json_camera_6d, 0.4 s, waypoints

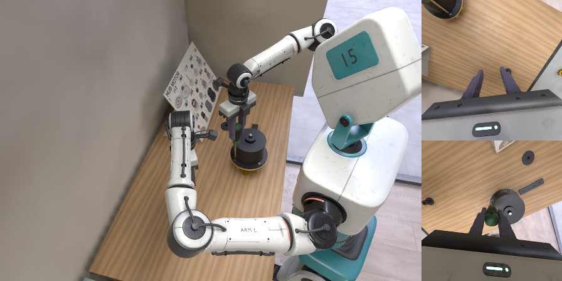R 96 -26 1105, 3 67 75, 78 -49 40, 33. L -70 121 996, 4 66 75, 26 72 -64, 50. Base. Camera 1052, -4 -66 -75
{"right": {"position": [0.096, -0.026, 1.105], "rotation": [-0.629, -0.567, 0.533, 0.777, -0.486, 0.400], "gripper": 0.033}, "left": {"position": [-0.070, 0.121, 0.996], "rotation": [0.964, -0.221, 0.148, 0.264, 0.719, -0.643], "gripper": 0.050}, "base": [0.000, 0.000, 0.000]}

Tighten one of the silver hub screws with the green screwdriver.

{"right": {"position": [0.096, -0.024, 1.106], "rotation": [0.201, -0.743, 0.639, 0.979, 0.127, -0.161], "gripper": 0.000}, "left": {"position": [-0.070, 0.121, 0.996], "rotation": [0.964, -0.221, 0.148, 0.264, 0.719, -0.643], "gripper": 0.050}, "base": [0.000, 0.000, 0.000]}
